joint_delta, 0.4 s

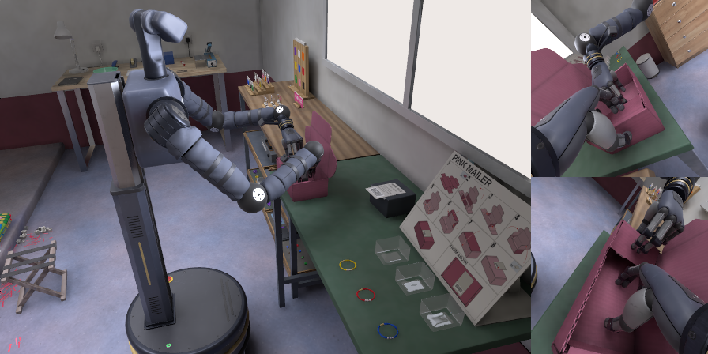R joints 40 17 -42 80 66 -75 -50, 536 -27 797, 1 2 -100, 8 100 2, 66, tips 14 2 124, 24 81 125, 7 85 126, -10 40 66, -21 39 60. L joints 35 31 -33 85 92 -73 -64, 523 104 844, 1 -31 -95, -6 95 -31, 43, tips 15 -18 124, 24 -74 125, 6 -76 124, -10 -41 63, -21 -39 58. Torso joints 682. Base. Camera 132 -1385 1601, 16 87 -47, 98 -21 -6

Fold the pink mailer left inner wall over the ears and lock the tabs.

R496498494472499504484481t501512500i500498500m500493499r500500500l501500500 L513497490488491489503482t500495499i500503500m500504500r500500500l500499499
